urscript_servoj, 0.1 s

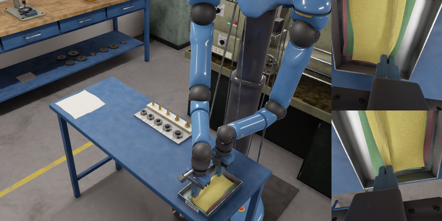R joints -24 29 61 -3 -85 -138, 605 -4 45, 7 -1 -100, 30 95 1, 2. L joints -27 3 97 -1 -98 9, 448 46 45, 1 0 -100, -30 -95 0, 2. Torso joints 796. Base. Camera 1485 263 1141, -73 -34 -59, -44 90 3
servoj([-0.4208, 0.5040, 1.0577, -0.0528, -1.4776, -2.4152]) # right
rq_move(250) # right
servoj([-0.4670, 0.0563, 1.6862, -0.0145, -1.7134, 0.1583]) # left
rq_move(249) # left
set_torso([0.796])
set_base([0.000, 0.000, 0.0000])

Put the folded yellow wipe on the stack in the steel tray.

servoj([-0.4236, 0.5078, 1.0474, -0.0537, -1.4708, -2.4128]) # right
rq_move(255) # right
servoj([-0.4645, 0.0551, 1.6873, -0.0144, -1.7134, 0.1565]) # left
rq_move(255) # left
set_base([0.000, 0.000, -0.0003])
